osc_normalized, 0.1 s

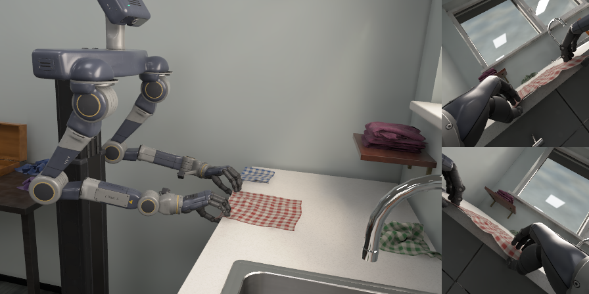R 429 -56 910, 72 26 -64, 61 21 77, 28, tips 15 25 125, 21 69 125, 4 67 125, -12 67 122, -28 69 109. L 419 158 914, 72 -27 -64, -60 22 -77, 9, tips 15 -35 125, 21 -60 125, 4 -59 126, -13 -57 122, -28 -61 109. Base. Camera 690 -1188 1442, -23 94 -25, 97 25 5

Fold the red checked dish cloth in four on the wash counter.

[-0.006, -0.005, 0.004, 0.000, 0.000, 0.000, 0.59, 0.000, 0.010, 0.000, 0.000, -0.008, 0.000, 0.000, -0.010, 0.000, 0.000, -0.010, 0.000, 0.000, -0.010, 0.000, -0.002, -0.001, 0.002, 0.000, 0.000, 0.000, 1.00, 0.000, -0.009, 0.000, 0.000, 0.010, 0.000, 0.000, 0.010, -0.002, 0.000, 0.012, 0.000, 0.000, 0.009, 0.000, 0.000, 0.000, 0.000]
